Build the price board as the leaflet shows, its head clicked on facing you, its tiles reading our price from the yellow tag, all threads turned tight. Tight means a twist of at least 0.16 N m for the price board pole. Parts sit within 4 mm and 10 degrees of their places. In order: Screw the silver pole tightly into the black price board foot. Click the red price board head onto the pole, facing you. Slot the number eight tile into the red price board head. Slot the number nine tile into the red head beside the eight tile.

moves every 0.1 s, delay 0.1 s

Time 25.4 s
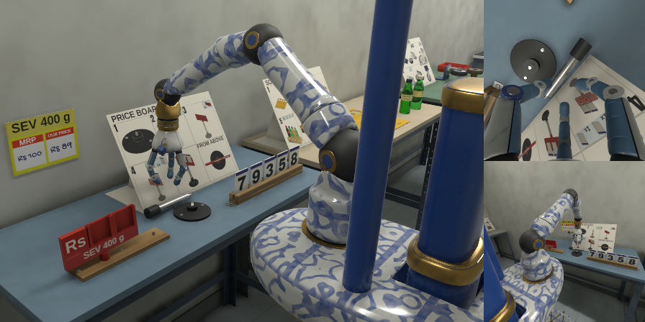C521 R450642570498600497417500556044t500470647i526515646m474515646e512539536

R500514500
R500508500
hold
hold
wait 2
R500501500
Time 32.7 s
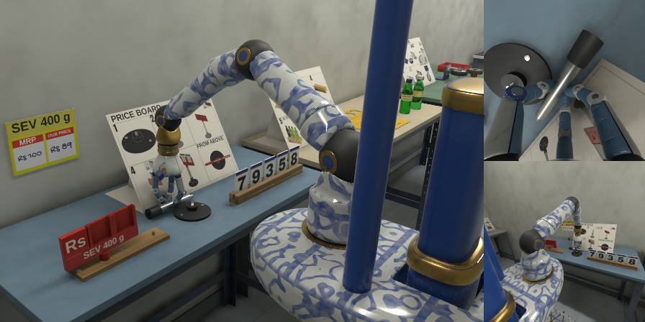C521 R449659570498600497420500560011t500474647i506505646m495505646e508549539

R491495489
R490497487
R489499486
R489500487
R491502489
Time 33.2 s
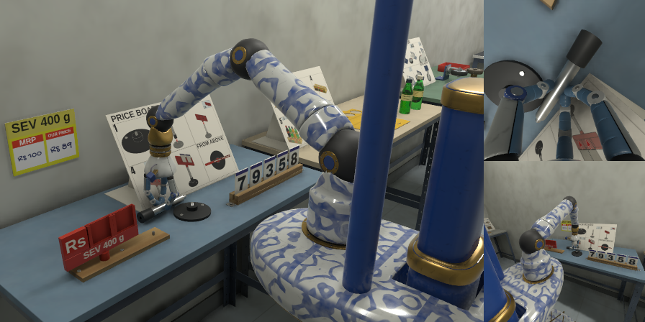C521 R444658563498600497420500560011t500474647i506505646m495505646e505548536

R495504493
R498503497
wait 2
R500501500t500517493i485490488m516489488
Rt500509496i498497495m502497495
Rt500500499i514506500m486506500
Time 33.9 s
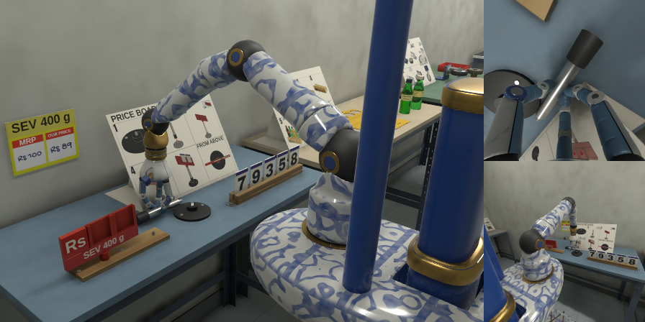C521 R442659561498600497420500560011t500474647i506505646m495505646e503549535

Rt500497500i519509501m480509501
Ri519509502m478509502
Rt500497500m486507501
Rt500499500i504502500m496503500
Rm501500500
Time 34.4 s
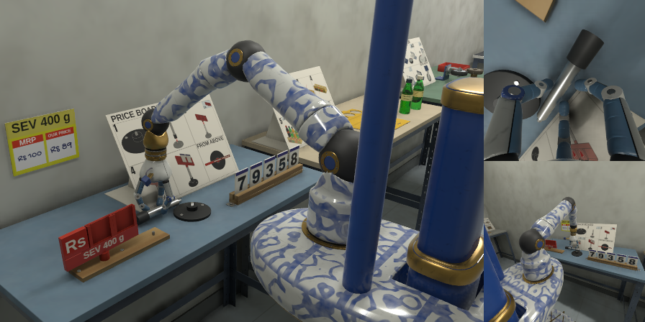C521 R442660561498600497420500560042t500471647i525514646m474514647e503549535

hold
hold
R501499499
R502499499
R502500499
R502500499
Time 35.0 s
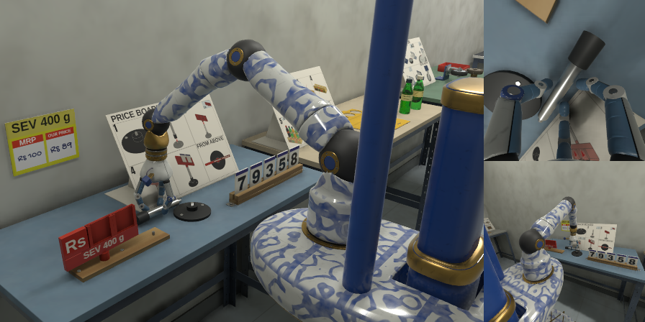C521 R443660561498600497420500560043t500471647i526515646m475514646e503548535

R501500499
R501501499
R500502499
R500503500
hold
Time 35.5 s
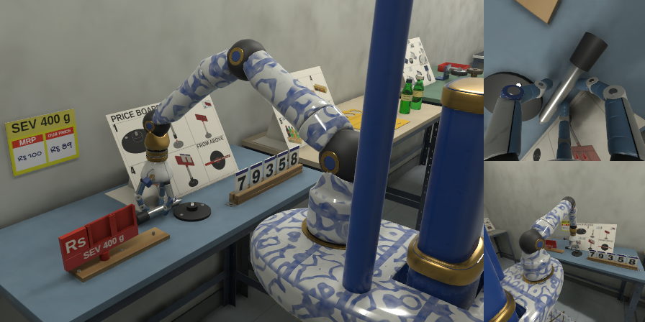C521 R443660560498600497420500560043t500471647i526515646m475514646e503548535

hold
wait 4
Rt500505500i496498500m504498500
R499500501
R498500502t500505500m504498500
R497500502t500505500i496498500m504497500
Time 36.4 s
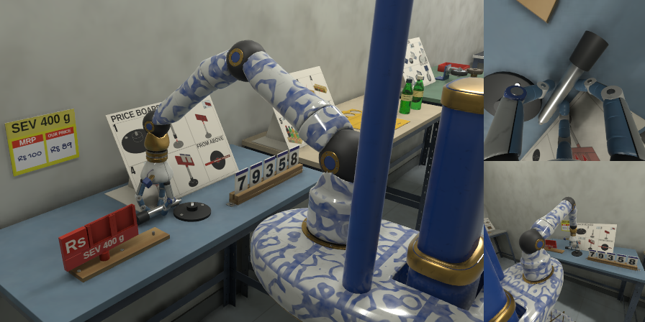C521 R443661561498600497420500560035t500475647i523513646m478513647e503549535

Rt500501500i496498500m504498500
R499500501t500499500i496498500m504497500
R499500501i496497500m505497500
Ri496497500
Ri496497500m505497499
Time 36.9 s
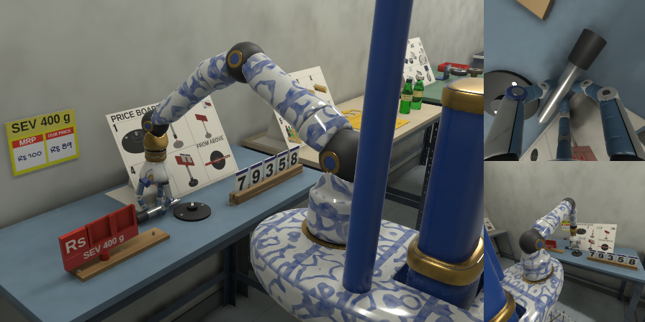C521 R442661561498600497420500560028t500474647i518510646m483510647e502550535

Ri496497500m505496499
Ri501500500m505496500
Rm505497500
Rm505496499
Rm506495499
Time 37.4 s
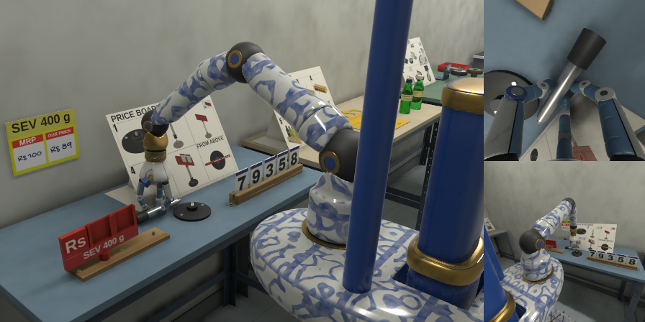C521 R442661561498600497420500560024t500474647i516510647m487509648e502550535

Rm506495499
Rm506495499
Rm507494498
Rt500509497i491495496m510492493
Rt500516494i484491491m517488487
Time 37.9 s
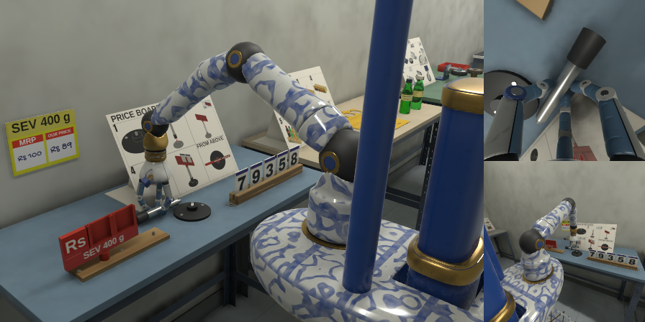C521 R442661561498600497420500560022t500473647i517510647m492507648e502550535

Rt500521491i479488487m521485482
Ri486491491m517485485
Rt500520491m515485487
Ri488492493
Rm514484488
hold
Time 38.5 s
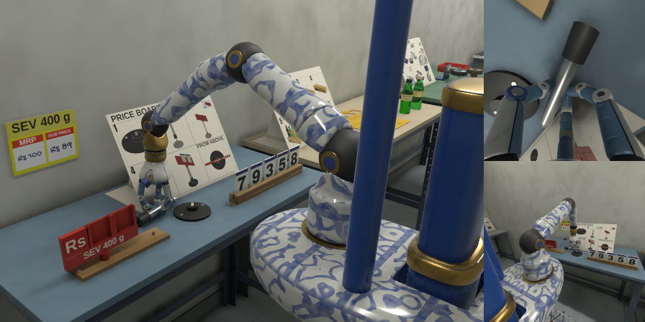C521 R442661561498600497420500560013t500475647i509506643m498507645e502550535

R500499500
hold
hold
R501490499
R502481499m513483487
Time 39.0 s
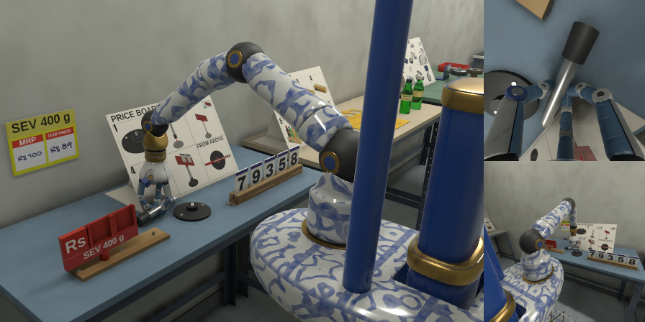C521 R442660561498600497420500560013t500475647i509506643m498507645e502550535

R502477498
R502477498
R501480499
R501485499m513482488
R501492499
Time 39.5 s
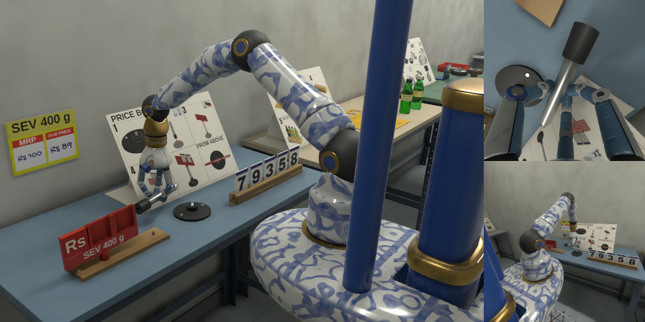C521 R443649561498600497420500560013t500474647i509506643m498506645e505543533

hold
R500499500
Rt500521491i489491493m512481487
hold
hold
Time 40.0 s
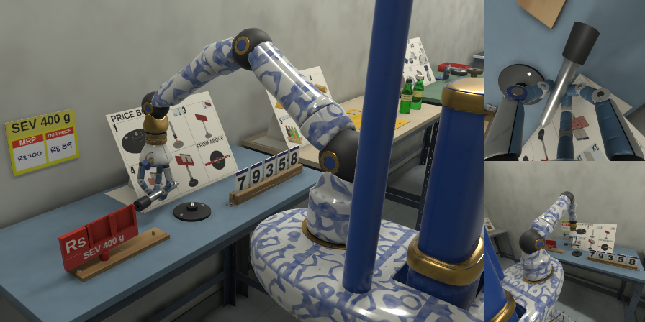C521 R443648560498600497420500560012t500474647i509505643m497506645e506542533

R503491500
R506482500502500500500
R507479500508498500500
R506481499514497499500
R505482498518496498500
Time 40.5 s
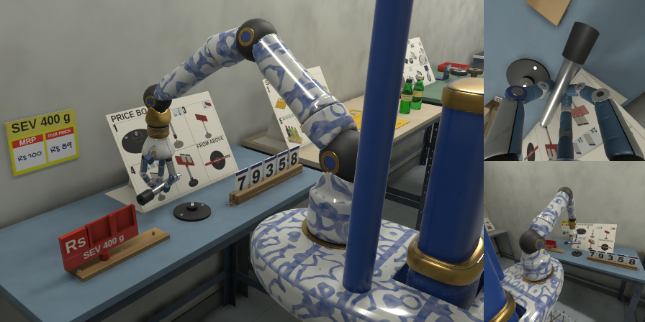C521 R445641561498600505419495559012t500474647i509505643m497506645e508536529

R505483498520495497500t500521490i490492493m511481487
R505484498521495497500
R505485498521495496500
R505486498521495495500
R504486498521495495500t500522490i491492494m510481488e492492469
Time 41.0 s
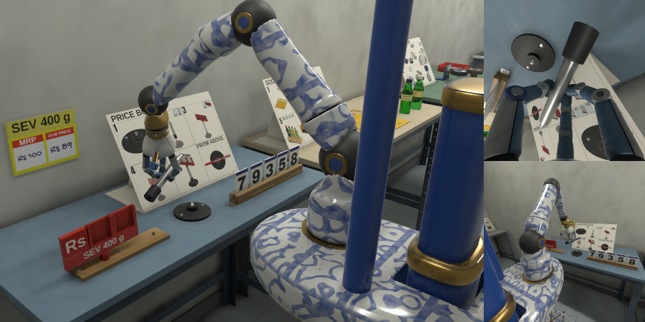C521 R448633561501591541413481546012t500474647i509505643m497505645e506525511

R504486498521495495500
R505487498521495495500
R506488498521496494500
R507489499521496493500
R509491499521496493500
